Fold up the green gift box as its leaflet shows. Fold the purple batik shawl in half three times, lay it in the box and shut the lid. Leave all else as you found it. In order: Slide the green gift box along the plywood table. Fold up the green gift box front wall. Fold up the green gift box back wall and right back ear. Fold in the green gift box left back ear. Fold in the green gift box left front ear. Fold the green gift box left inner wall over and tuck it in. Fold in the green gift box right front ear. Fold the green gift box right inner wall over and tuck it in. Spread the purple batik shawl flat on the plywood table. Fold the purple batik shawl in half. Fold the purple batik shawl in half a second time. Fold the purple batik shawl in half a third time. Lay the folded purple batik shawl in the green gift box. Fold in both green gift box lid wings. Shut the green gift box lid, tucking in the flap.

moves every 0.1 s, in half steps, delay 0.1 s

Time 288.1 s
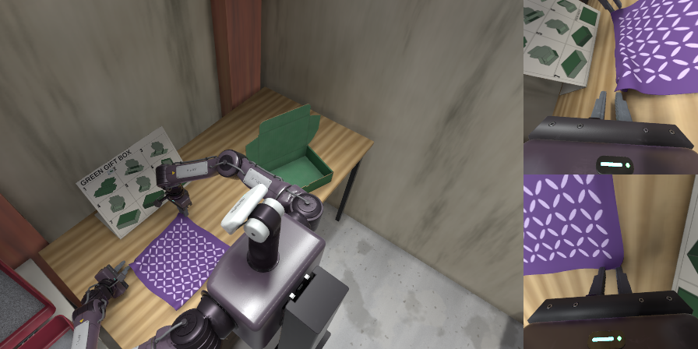C551 R419822454508600494424510565018e480722438 L370819392511554584559565451016e395740277

R496466501507500509500 L479466483486500484500
R501460494507500507500 L492458485485500482500
R504464487 L504462485486500484500
R504472485 L512468486488500488500
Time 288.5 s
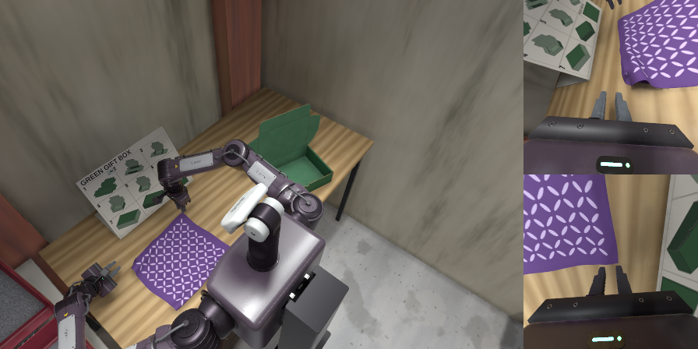C551 R418814454501600500424501565018e485715443 L365812389518560578566551445016e393735278

R503486490 L511482492493500493500
hold
hold
L502500500
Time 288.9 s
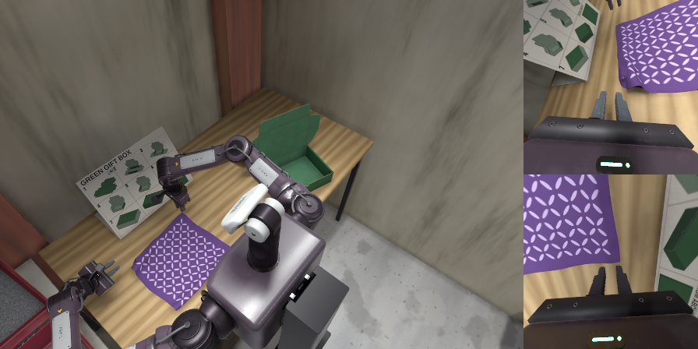C551 R418810452501600500424500565018e487713443 L367808387521563574569544443016e393732277

hold
hold
L502498500
hold
hold
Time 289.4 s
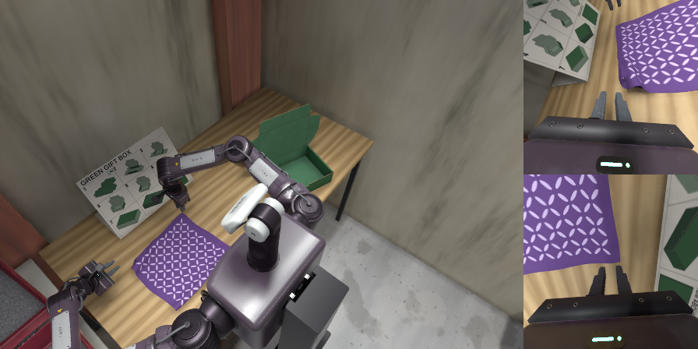C551 R418811452501600500424500565018e486713443 L367807387522563574569544443016e393732277

hold
R511500488500492500526 L511502505498506502528
R521498479500484500500 L517502510495512507500
R532496469500478502500 L527502517491518511500
R539496458500470502500 L531504520490522516500
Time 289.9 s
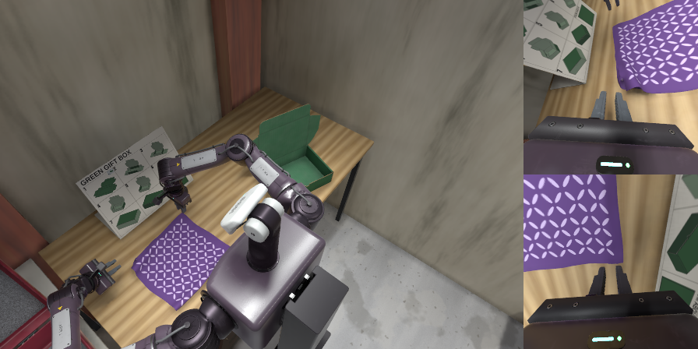C551 R420810450501600500420501560018e488712445 L368807388523565572565544439021e393731279

R540496454500468500500 L533504522488524516500
R538498454500468500500e519482509 L531504520488524516500
R536500453498468500500e517478506 L529504518488524516500
R536500453498468500500e515486506 L529504518490526516500
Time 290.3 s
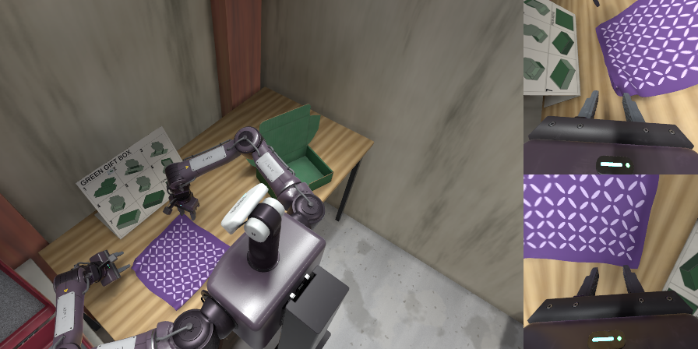C551 R428809441500600501408500540044e495708449 L375808393527574562548545425044e390729287

R534500453500468500500 L531504520490526516500
R532500453500468498500 L531504520488524516500
R530500453500468500500 L529504518488524516500
R528500454500466500500 L527502518490524516500e499478551
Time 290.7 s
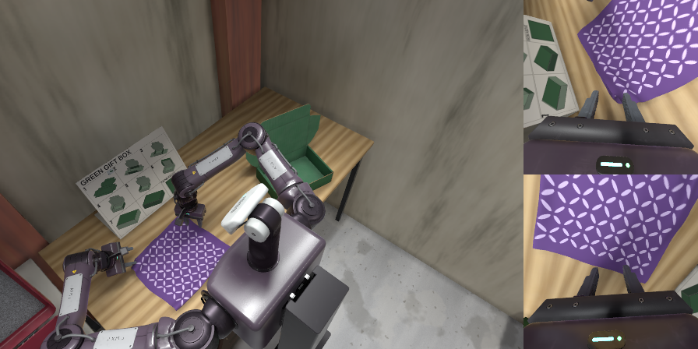C551 R436809429500600500401500513044e498704450 L382809398529583548524542413044e389724299

R524500454500466500500 L529502518490524516500e499472553
R522502453500468500500 L527504517488524516500e504476556
R518502453500468500500 L527504517488524516500
R514502454498468500500 L527504518488524516500
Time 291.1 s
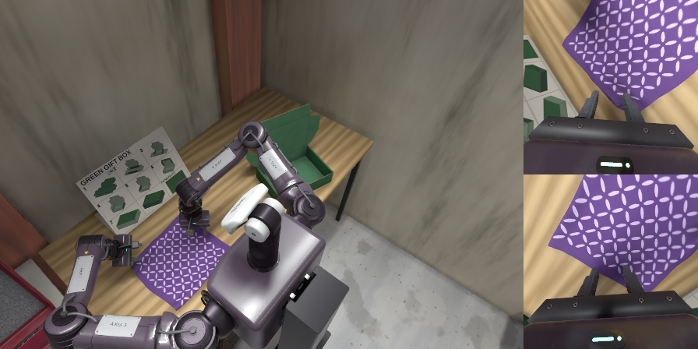C551 R441809420500600501400500490044e498703449 L387809401527589537505537407044e389720308

R510502454498468500500 L527504518490524516500
R510504454500468500500e480492485 L527504517490526516500
R508504454500468500500e477490481 L525504517488524516500
R506504455500468500500 L527504518488524516500
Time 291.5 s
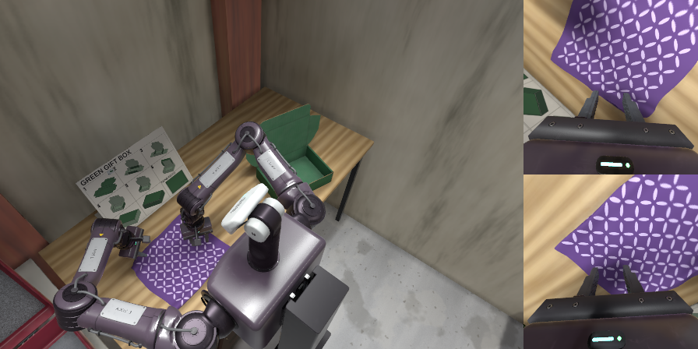C551 R443809410500600500406500466044e495701447 L392810405522594524483528406044e391716320

R504506457500468500500 L527506518490524516500
R504506455500468500500 L527506518490524516500
R504508453500468500500 L527506518488524516500
R502508455500468500500 L527506520490524517500
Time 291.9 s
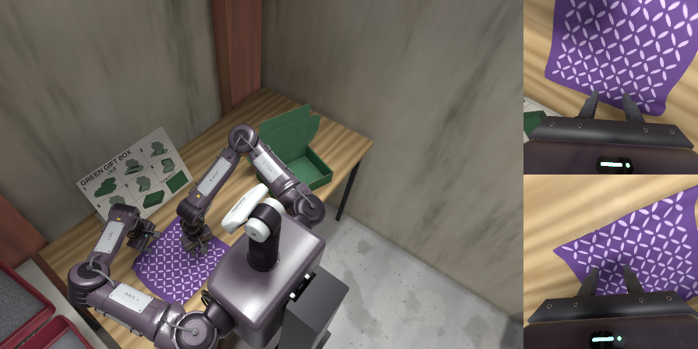C551 R444810400500600500418500443044e489700442 L398811410514598513463517409044e396713332

R502512455500468500500 L527510520490524517500
R502518455500468500500 L527516518490524516500
R501536464500474500500 L520536515491518511500
R501554476500484502500 L514554510495512507500
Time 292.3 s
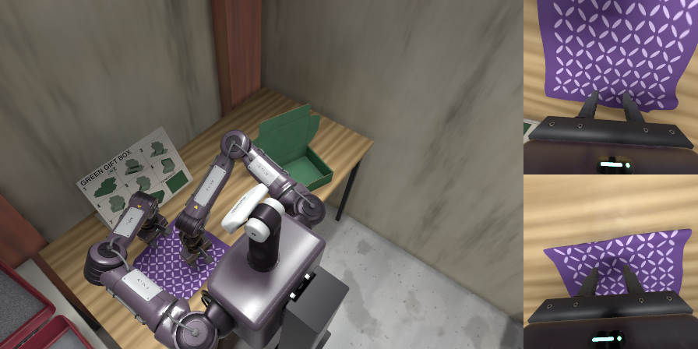C551 R444813390500600500434500424044e483701437 L403813415503600503445504417044e403712345

R500556488498492502500e480530487 L507554505497506505500
R499546496 L504544501
R502524498500500500500 L504524497
R502508500 L502508498
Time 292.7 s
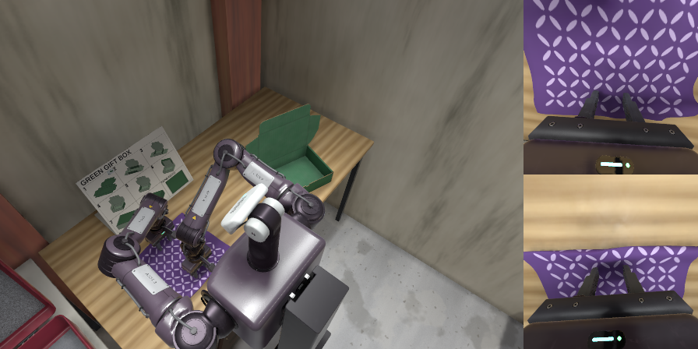C551 R444824387499600500441499419044e478708434 L405824416500600499440499420044e408718351

hold
hold
hold
hold
R502504498 L502504498
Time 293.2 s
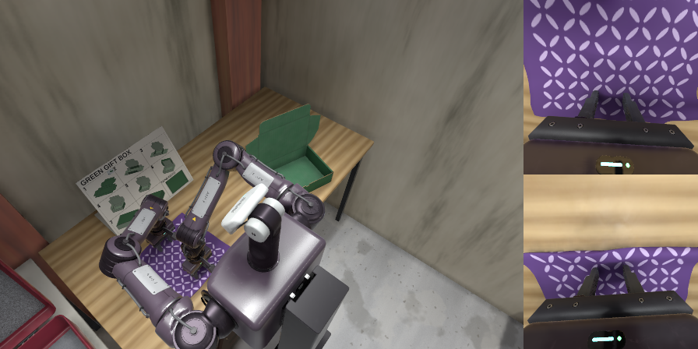C551 R444825387500600500441500420044e478708434 L405825416500600500441500420044e408719351

R502514498 L502514498
R500516498 L502518500
R500512500 L502514500
R502508500 L500508500
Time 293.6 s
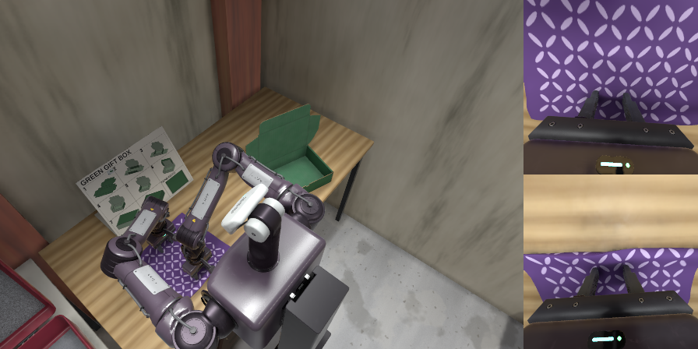C551 R444827387500600500441500420044e478710433 L405827416500600499441500420044e408720352

R502508500
R502508500
hold
L500508498
hold
hold
R502506500500500500497 L500508498500500500497
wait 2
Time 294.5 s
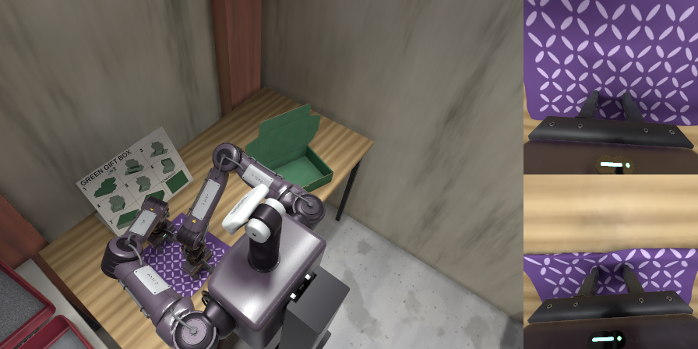C551 R444827387499600500441500420044e477710433 L405828416500600500440500420044e408721352

R502508500 L500506498500500500497
hold
R502506500500500500497 L502506498500500500497
L502508498
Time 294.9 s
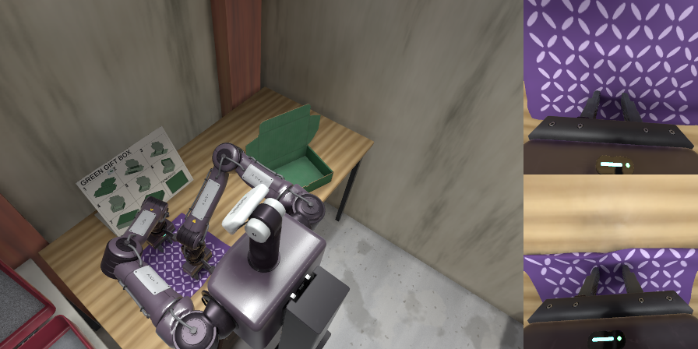C551 R444827387499600500441500420042e477710433 L405828416500600500440500420039e408721352

R502506500500500500497 L502508498500500500497
hold
R502508500498500500497 L502508498500500500497
hold
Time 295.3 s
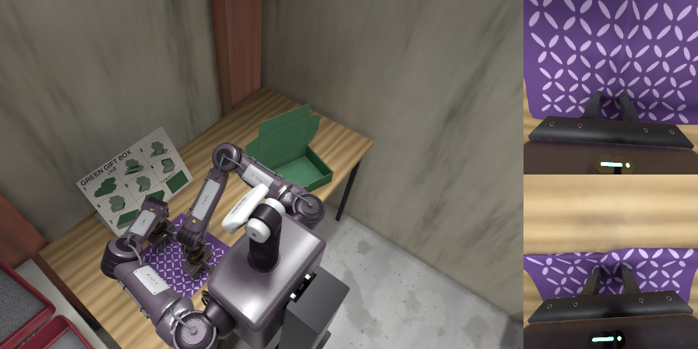C551 R444827387499600500441500420037e477710433 L405828416500600500440500420034e408721351

R502508500500500500497 L502506498500500500497
L500508498
R502506498500500500497 L500508498500500500497
hold
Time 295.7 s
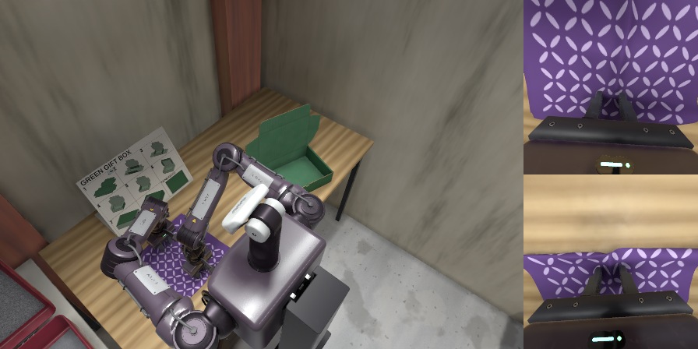C551 R444827387499600500441500420029e477710433 L405827416500600500441500420027e408721351

R502506498500500500497 L502508498500500500497
hold
R502508498500500500497 L502506498500500500497
hold
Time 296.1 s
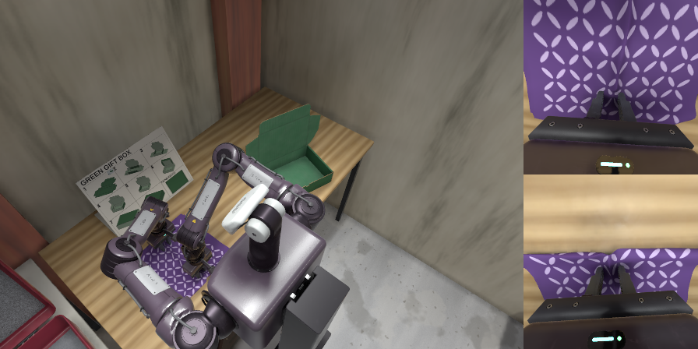C551 R444827387499600500441500420027e477710433 L405827416500600500441500420026e408721351

R502506500498500500497 L502508498500500500497
hold
R502508500500500500497 L502508500500500500497
hold
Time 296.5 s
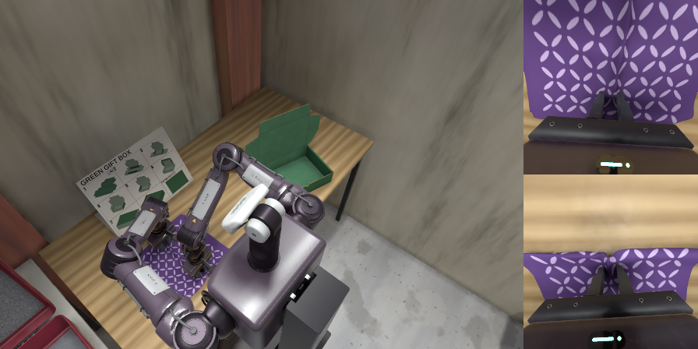C551 R444827387499600500440499420022e478710433 L405827416500600500441500420021e408721351

R502506500500500500497 L502508500500500500497
hold
R502508500500500500497 L502508500500502500497
hold
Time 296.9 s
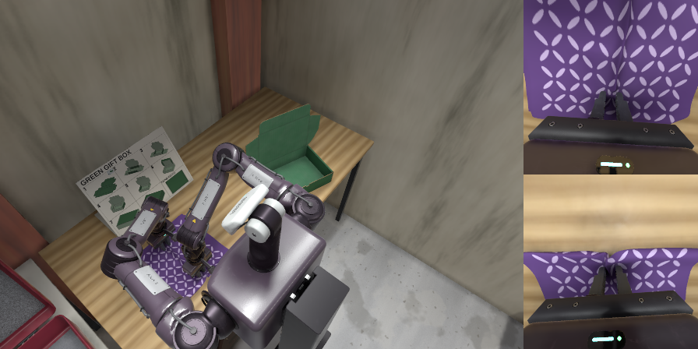C551 R444827387499600500441500420018e477710433 L405827416500600500441500419018e408721352

R502506498500500498497 L502508500500500500497
hold
R504508499500500500497 L502506500502500500497
L502508500
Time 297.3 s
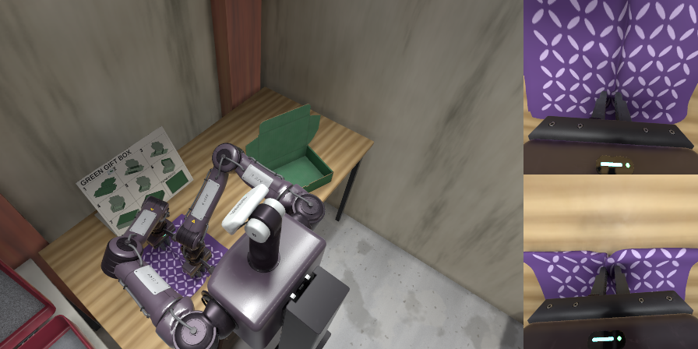C551 R444827387500600500440500420014e477710433 L405827416500600499440499420015e408721352

R504506499500500500497
hold
R504508499500500500497
hold
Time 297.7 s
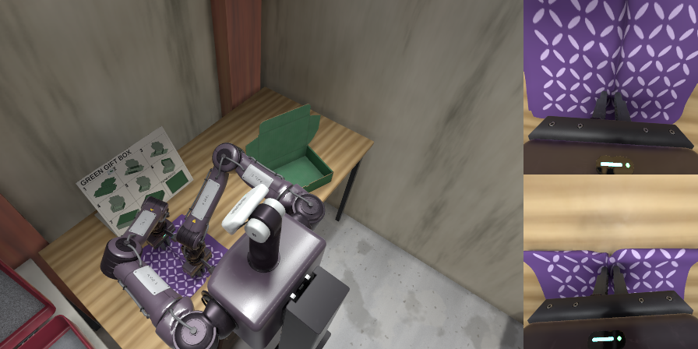C551 R444827387499600500441500420009e477710433 L405827416500600500440500420013e408721351

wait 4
R504506499
hold
R504508499
L502508500500500500500
hold
hold
hold
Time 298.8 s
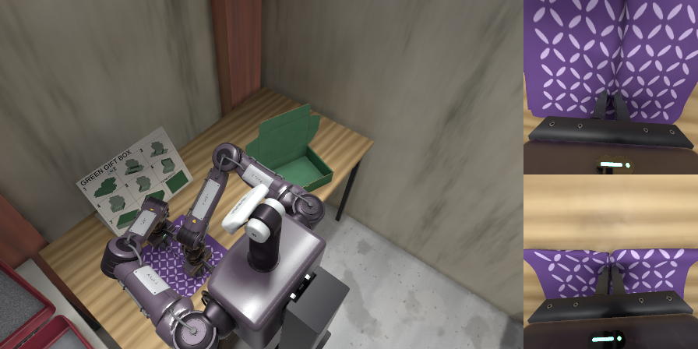C551 R444827387499600500441500420004e477710433 L405827416500600500440500420013e408721352

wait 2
L500508500500500500493
L500508500500500500493
L502508500500500500493
hold
L500508498
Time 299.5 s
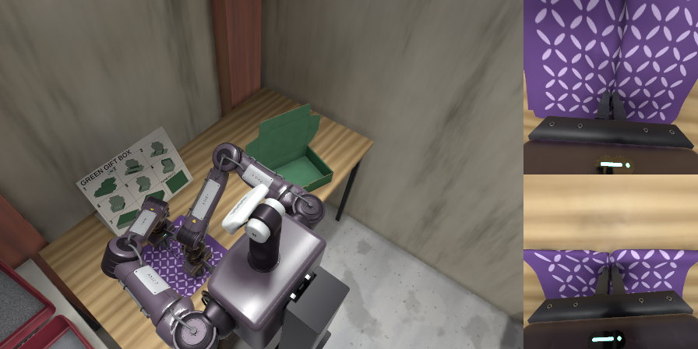C551 R444827387499600500441500420004e477710433 L405827416500600500440500420004e408721352

hold
R504506499
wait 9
R504498499500500498500 L498498498
R504490499499500496500 L498488498502500500500
R502482500 L498480498
R502476498 L500474498
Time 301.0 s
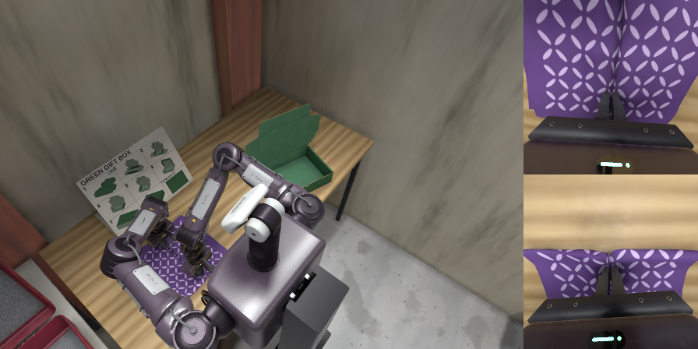C551 R444826387500600500441500420004e478710433 L405826416500600500440500420004e407720351

R502474500 L502474500
R504474499500500498500 L500474502
R502474500502500498500 L500474500502498498500
R502476500 L502474500
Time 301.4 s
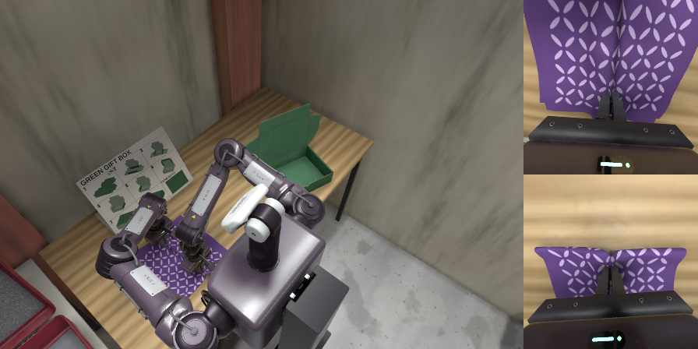C551 R444820388501600500441501420004e479706434 L405820416500600501440501420004e406716350

R502482498 L502480500
R502486500 L502488500
L502494500
hold
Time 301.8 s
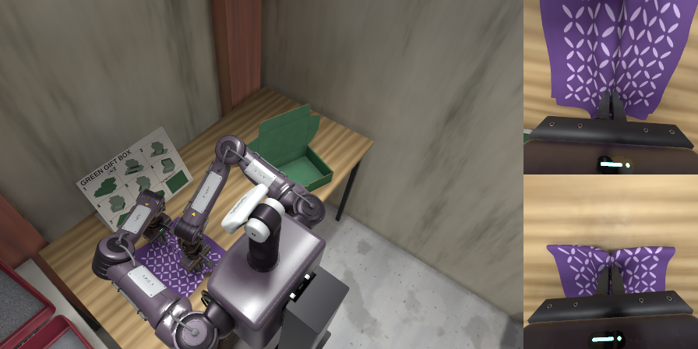C551 R444816388501600501441502420004e480703434 L405816416501600501441502419004e405714348

hold
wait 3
L500502498
L500504498
hold
